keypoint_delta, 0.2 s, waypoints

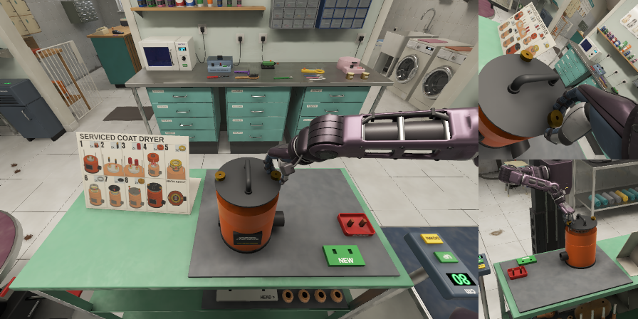R 97 371 355, 2 100 0, -50 1 86, 34, tips 13 16 104, 20 63 105, 5 63 105, -8 34 55, -18 33 50. Base. Camera 653, 0 66 75, 100 0 0

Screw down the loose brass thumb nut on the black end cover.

R501500501517500511477501487t499500500m500501500r499501499l500500500 B500500500
